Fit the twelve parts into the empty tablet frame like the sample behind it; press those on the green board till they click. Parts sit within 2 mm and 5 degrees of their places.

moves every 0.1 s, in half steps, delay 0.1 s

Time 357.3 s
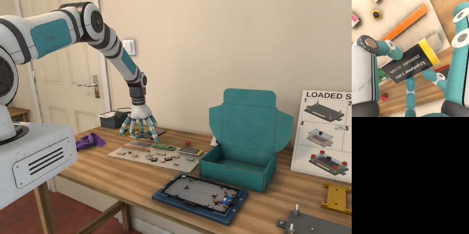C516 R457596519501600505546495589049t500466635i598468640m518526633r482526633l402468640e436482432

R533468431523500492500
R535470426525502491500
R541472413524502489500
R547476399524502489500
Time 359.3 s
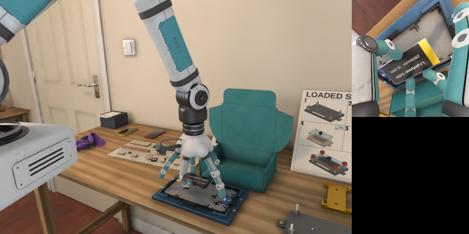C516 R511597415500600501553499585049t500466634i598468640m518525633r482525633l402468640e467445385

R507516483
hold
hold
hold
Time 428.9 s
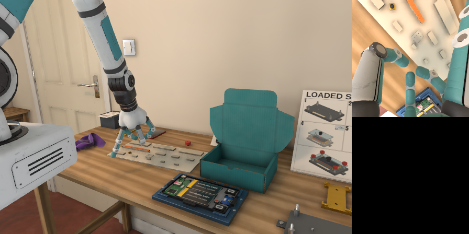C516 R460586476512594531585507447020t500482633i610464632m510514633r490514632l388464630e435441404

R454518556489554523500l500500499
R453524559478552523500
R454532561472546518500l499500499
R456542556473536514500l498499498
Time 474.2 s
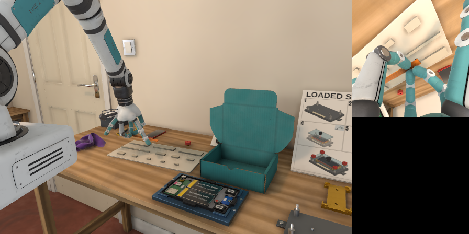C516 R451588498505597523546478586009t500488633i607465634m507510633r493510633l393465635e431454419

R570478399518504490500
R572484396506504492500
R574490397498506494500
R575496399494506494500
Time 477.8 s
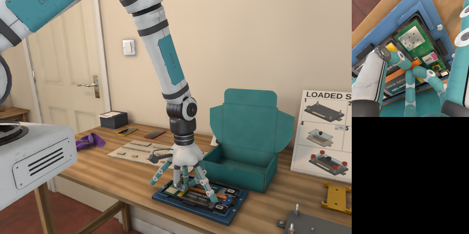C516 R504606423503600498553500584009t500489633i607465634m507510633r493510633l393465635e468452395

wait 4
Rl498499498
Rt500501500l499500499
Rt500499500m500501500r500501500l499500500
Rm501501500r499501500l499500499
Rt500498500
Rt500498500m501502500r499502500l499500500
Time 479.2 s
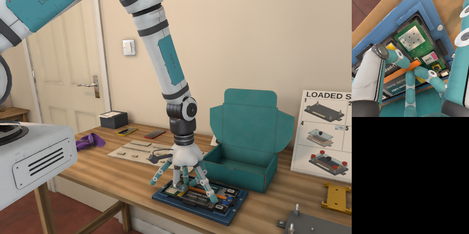C516 R504606423503600498553500584017t500484632i607465634m509513632r491513633l394466635e468452395

Ri503499497
R500492500i501500499
R502482499i504499496
R502462495i504499496
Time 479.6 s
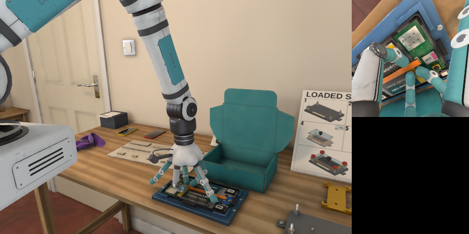C516 R504606424503600498554500584020t500482632i609465633m511514632r490514633l393466635e468452395

R506450494
R504466494
hold
hold
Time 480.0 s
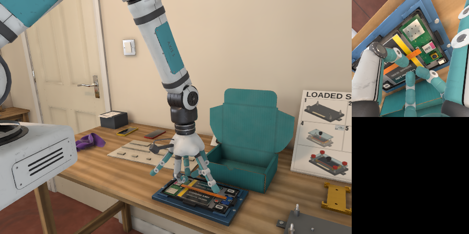C516 R505598423503600499553499584020t500482632i609465633m510514632r490514633l393466635e465447391

hold
R488500491500502500500t500498500m501502500r498502500
R477502483500504500500t500495500m503505500r496505500
R472504480500504500500t500492500m505507500r495507500
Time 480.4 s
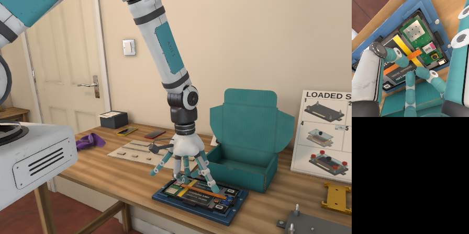C516 R505598422503600498554500584021t500482632i609465633m511515632r489515633l393466635e464447391

R472504480500504500500t500490500m506509500r494509500
R474504481500504500500t500489502m507509502r493509502
R477504483500504500500t500489507m507509507r493510507
R483502489t500489510m506508509r493510510
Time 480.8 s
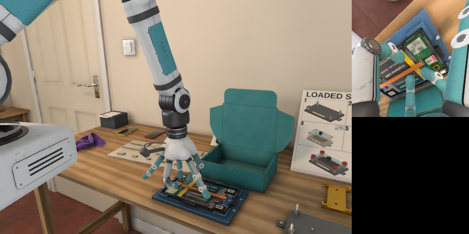C516 R499599418503600498557500582043t500470633i609465633m517524633r483524633l393466635e463445390

R494502496t500490511m505506509r494509511
R499506498t500491507m506509508r494508507
R499510498
R499510498
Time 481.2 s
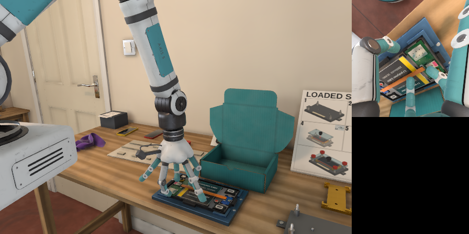C516 R497601417503600498558500582070t500457646i609465633m525534644r474536645l393466635e463445391

R499510498
R499510498t500499500
R499512496t500499500
R499516496m501501501
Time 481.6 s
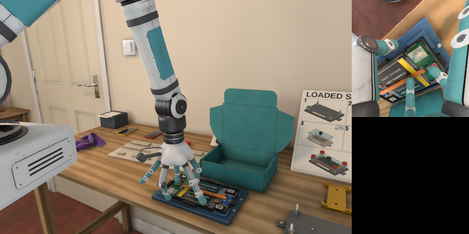C516 R497602417503600498557499582076t500454646i609465633m527537646r473537646l393466635e464447391

R497520497m501502501r499502501
R496522495r499503502
R496526495495500504500m501504502
Rm501504503r499505503
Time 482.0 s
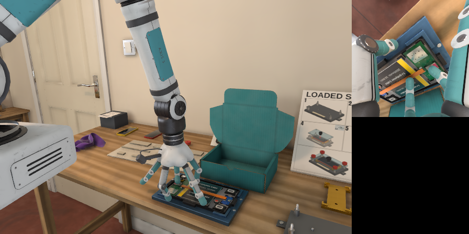C516 R497603418505600500557497582075t500453646i609465633m527536644r473535645l393466635e464447391

Rm501505504
Rr499506503
Rm502506504r499507503
Rm502506504r499507503
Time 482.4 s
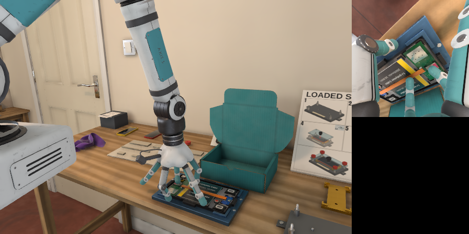C516 R497603418505600501557496582075t500453646i609465633m527536645r473535645l393466635e464447391

R496522495m502507505r499508504
R496506495r498508504
R496488495
R499472498496500499500t500497500m505508502r496509501
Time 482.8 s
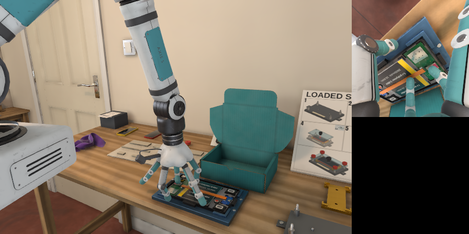C516 R497602417505600501558497582078t500453646i609465633m526538647r473538647l393465635e464446391

R501454496504500492500t500493500m506507499r496504499
R498434482512500485500t500491500m505505498r496503498
R495418468516500479500t500489500m505504497r495504498
R493422456518500479500t500490500m505505498r495505499
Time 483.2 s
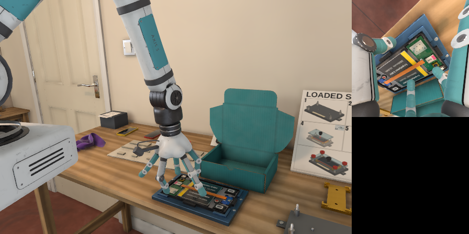C516 R497593416510599504557491581094t500447647i609465633m532546648r468546648l393465635e457439385

R492436448516498479500
R495456451513498483500
R497474463509500488500m501501500
R501488478
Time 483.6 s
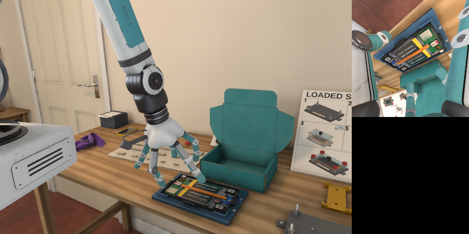C516 R496579406525595516554472580109t500437647i609465633m537551646r464550647l393465635e445427371

hold
R501498497500500500500
hold
hold
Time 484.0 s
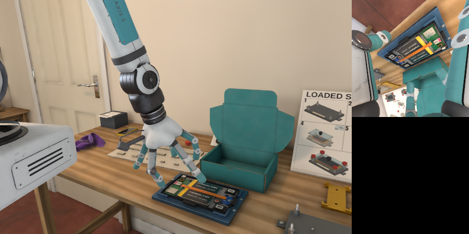C516 R496577404527595518553470579110t500437647i609465633m537551646r464550647l393465634e443426368

hold
hold
hold
hold
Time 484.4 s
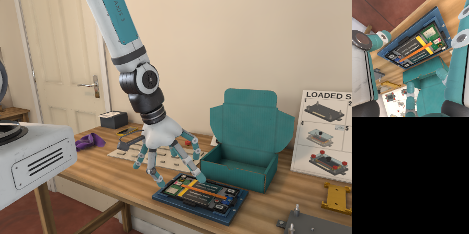C516 R496577403527595518553470579110t500437647i609465633m537551646r464550647l393465634e443426368

hold
hold
hold
hold
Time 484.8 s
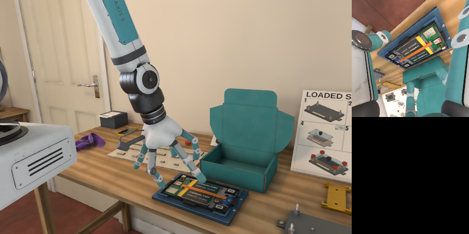C516 R496577403527595518553470579110t500437647i609465633m537551646r464550647l393465634e443426368

done
